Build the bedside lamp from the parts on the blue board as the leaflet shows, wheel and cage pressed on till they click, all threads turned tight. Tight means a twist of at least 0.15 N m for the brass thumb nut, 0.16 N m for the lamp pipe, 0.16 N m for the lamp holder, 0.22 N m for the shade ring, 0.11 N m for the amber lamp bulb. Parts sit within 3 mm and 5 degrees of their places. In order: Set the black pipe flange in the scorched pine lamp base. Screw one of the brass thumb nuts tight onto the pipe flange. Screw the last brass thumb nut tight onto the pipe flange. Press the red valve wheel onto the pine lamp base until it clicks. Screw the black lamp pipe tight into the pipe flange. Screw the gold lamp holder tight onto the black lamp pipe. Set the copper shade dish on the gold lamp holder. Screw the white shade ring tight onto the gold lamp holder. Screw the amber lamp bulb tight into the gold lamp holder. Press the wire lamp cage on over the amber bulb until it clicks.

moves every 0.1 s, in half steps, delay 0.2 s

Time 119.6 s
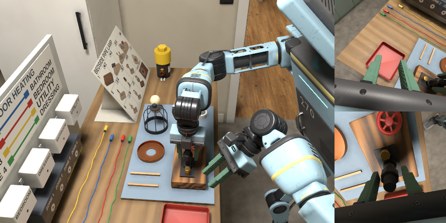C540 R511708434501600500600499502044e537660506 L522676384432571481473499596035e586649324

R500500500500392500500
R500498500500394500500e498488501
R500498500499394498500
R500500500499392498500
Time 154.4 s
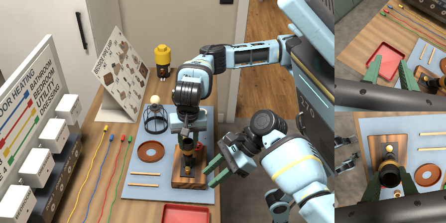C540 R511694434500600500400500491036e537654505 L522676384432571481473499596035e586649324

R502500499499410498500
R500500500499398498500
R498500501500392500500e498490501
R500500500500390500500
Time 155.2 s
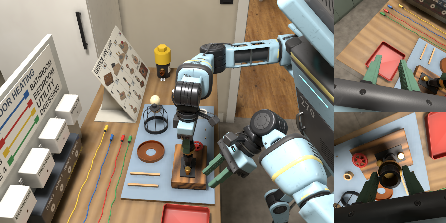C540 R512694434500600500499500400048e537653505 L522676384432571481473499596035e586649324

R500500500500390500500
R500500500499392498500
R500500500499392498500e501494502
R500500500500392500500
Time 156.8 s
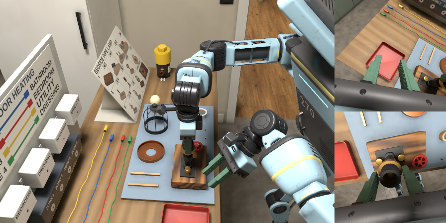C540 R512694434501600500486500599048e537650505 L522676384432571481473499596035e586649324

hold
hold
R500502500498534501477e500494503
R500502500500568500500
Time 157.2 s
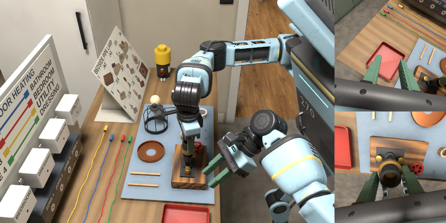C540 R512694434501600500477500597048e537650505 L522676384432571481473499596035e586649324

R500500500500590500500
R500502500500602500500
R500502500500608500500e500502500
R500502500500608500500
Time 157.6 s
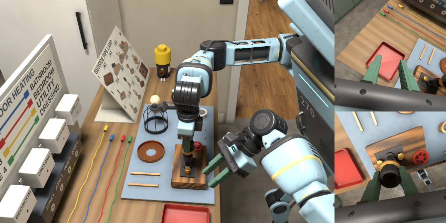C540 R511694434501600500539500592036e537650505 L522676384432571481473499596035e586649324

R500502500500608500500
R500502500502610499500e499500498
R500502500502610499500
R500502500500610500500
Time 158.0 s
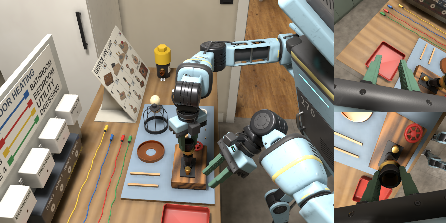C540 R511694434501600499594500534036e537650506 L522676384432571481473499596035e586649324

R500502500500610500500
R500502500500610500500e500500500
R502502499500608500500
R502502499500608500500
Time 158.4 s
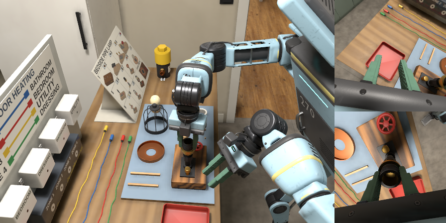C540 R511694434500600499593500463036e537651506 L522676384432571481473499596035e586649324

R502502499500610500500
R502502499499610498500e500502500
R502502499499608498500
R502502499500608500500
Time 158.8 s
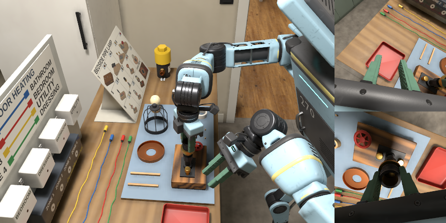C540 R511694434500600499525500403036e537652505 L522676385432571481473499596035e586649324

R502502499500610500500
R502502499499610498500e500504500
R502502499500610500500
R502502499500610500500
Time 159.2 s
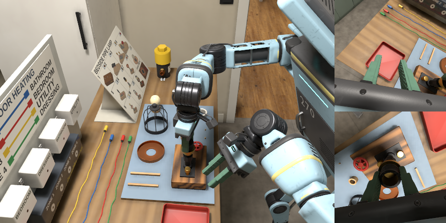C540 R511694434500600500455500411036e537653505 L522676384432571481473499596035e586649324

R502502499499608498500
R502502499500600500500e502502499
R502502499500564500500
hold
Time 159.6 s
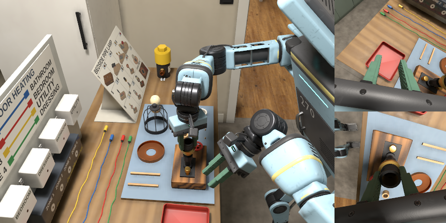C540 R511694434500600500404500472036e537654505 L522676385432571481473499596035e586649324

hold
hold
R500500500500500500500
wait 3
R502500499500468500512
R502500499500432500500
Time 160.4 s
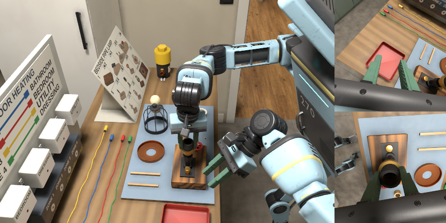C540 R511694434500600500400500491036e537654505 L522676384432571481473499596035e586649324

R500500500500410500500
R500500500499398498500
R500500500499392498500e500490503
R500500500500392500500
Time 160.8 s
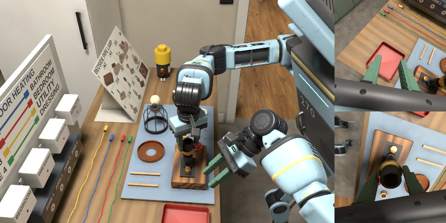C540 R512694434500600500419500442048e537654505 L522676384432571481473499596035e586649324

R499498498500392500500
R500502500500392500500
R500500500500392500500
R500500500500390500500e500490503
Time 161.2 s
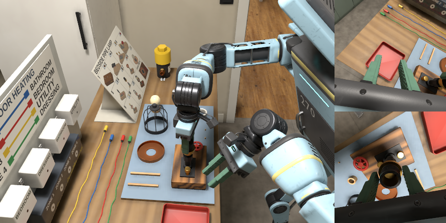C540 R512694434500600500477500403048e537653505 L522676384432571481473499596035e587649324

R500500500500390500500
R500500500500392500500
R500500500499392498500
R500500500499390498500
